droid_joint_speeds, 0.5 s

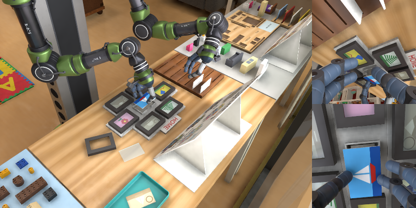R joints -41 -5 116 -27 -81 -140, 411 -1 65, 0 0 -100, -100 5 0, 41, tips 0 -25 146, 12 39 147, -12 27 148. L joints 13 15 98 -130 103 -26, 508 198 132, -35 -38 -86, 75 -66 -1, 19, tips 0 19 146, 12 -17 147, -12 -17 146. Torso joints 592. Base. Camera 924 -625 839, -41 57 -71, 79 61 4

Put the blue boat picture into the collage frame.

[0.00, 0.00, 0.00, 0.00, 0.00, 0.00, 0.79, 0.000, 0.000, 0.000, 0.000, 0.000, 0.000, 0.000, 0.000, 0.000, 0.00, -0.01, 0.01, 0.01, -0.01, -0.01, 0.84, 0.000, 0.000, 0.000, 0.000, 0.000, 0.000, 0.000, 0.000, 0.000, 0.000, 0.000, 0.000, 0.000]
